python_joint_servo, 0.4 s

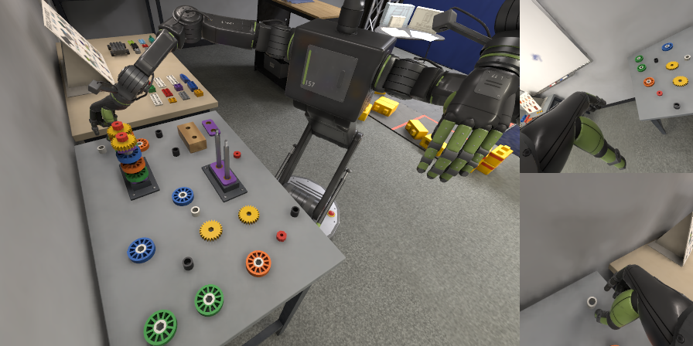R joints 104 54 -122 74 -122 63 -57, 618 -503 56, 40 6 -92, 14 -99 0, 24, tips 15 20 125, 15 74 125, 7 43 74, -10 40 66, -22 39 59. L joints 117 71 -75 112 89 -97 40, 418 327 308, 0 0 -100, -100 0 0, 96, tips 15 12 123, 21 -106 124, 4 -106 125, -13 -107 122, -28 -104 102. Torso joints 338. Base. Camera 874 250 565, -60 -36 -71, -57 82 7
right.servo_j([1.811, 0.951, -2.129, 1.293, -2.124, 1.103, -0.989])
right.gripper.move(0.024)
right.move_thumb(0.015, 0.020, 0.125)
right.move_index(0.015, 0.074, 0.125)
right.move_middle(0.007, 0.043, 0.074)
right.move_ring(-0.010, 0.040, 0.066)
right.move_little(-0.022, 0.039, 0.059)
left.servo_j([2.045, 1.246, -1.304, 1.951, 1.562, -1.688, 0.698])
left.gripper.move(0.096)
left.move_thumb(0.015, 0.012, 0.123)
left.move_index(0.021, -0.106, 0.124)
left.move_middle(0.004, -0.106, 0.125)
left.move_ring(-0.013, -0.107, 0.122)
left.move_little(-0.028, -0.104, 0.102)
torso.move(0.338)
base.move(0.000, 0.000, 0.000)

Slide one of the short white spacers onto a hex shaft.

right.servo_j([1.763, 0.905, -2.124, 1.225, -2.120, 1.071, -0.978])
right.gripper.move(0.023)
right.move_index(0.015, 0.074, 0.126)
right.move_little(-0.021, 0.039, 0.059)
left.servo_j([2.044, 1.245, -1.304, 1.949, 1.561, -1.687, 0.697])
